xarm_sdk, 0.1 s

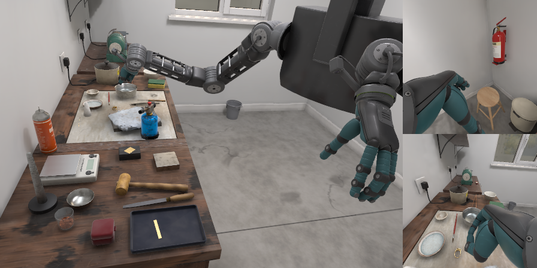R 363 -769 934, 34 -33 -88, -71 -70 -1, 0, tips 17 39 106, 19 51 108, 7 43 69, -10 41 61. L 450 226 1110, 29 -17 -94, -63 -78 -6, 96, tips 15 12 123, 21 -106 124, 4 -106 125, -13 -107 122. Base. Camera 927 320 1401, -62 -60 -51, -73 68 9
right.set_servo_cartesian([363.2, -769.0, 934.3, -179.2, -28.6, -45.6])
right.set_gripper_position(0)
right.move_thumb(17.3, 39.2, 106.2)
right.move_index(19.2, 51.1, 107.5)
right.move_middle(6.6, 43.5, 68.5)
right.move_ring(-10.2, 41.2, 60.8)
left.set_servo_cartesian([450.3, 226.0, 1109.6, -176.4, -19.4, -40.2])
left.set_gripper_position(850)
left.move_thumb(15.1, 12.0, 123.1)
left.move_index(21.1, -105.7, 124.2)
left.move_middle(4.0, -106.2, 125.3)
left.move_ring(-12.6, -106.9, 121.6)
base.move(0.0, 0.0, 0.0)

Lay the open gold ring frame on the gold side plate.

right.set_servo_cartesian([363.2, -768.9, 926.3, -179.2, -28.5, -45.6])
right.move_thumb(17.8, 41.5, 105.5)
right.move_index(19.2, 49.9, 106.7)
right.move_middle(6.5, 43.5, 68.9)
right.move_ring(-10.2, 40.9, 61.0)
left.set_servo_cartesian([450.3, 225.9, 1109.5, -176.3, -19.4, -40.2])
base.move(-0.1, -0.1, 0.0)
